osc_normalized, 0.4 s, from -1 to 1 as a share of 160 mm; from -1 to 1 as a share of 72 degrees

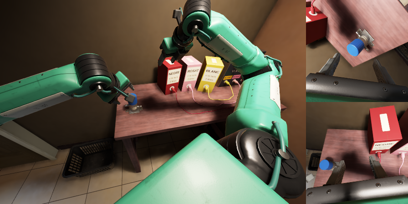R 482 -367 288, 59 -9 -80, -14 -99 1, 59. L 493 -143 181, 42 -41 -81, -6 88 -47, 80. Head -34 43. Camera 123 -48 475, 60 -41 -68, -56 -83 0

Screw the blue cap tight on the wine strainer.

done
